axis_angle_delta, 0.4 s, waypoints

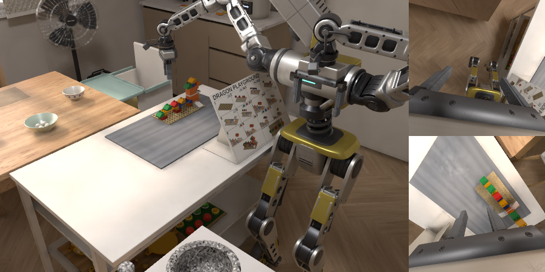R 136 -661 259, 0 0 -100, -49 -87 0, 44. L 308 147 446, 0 0 -100, 0 -100 0, 110. Base. Camera 1195 583 924, -61 -59 -52, -69 72 -1

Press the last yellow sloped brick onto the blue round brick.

done
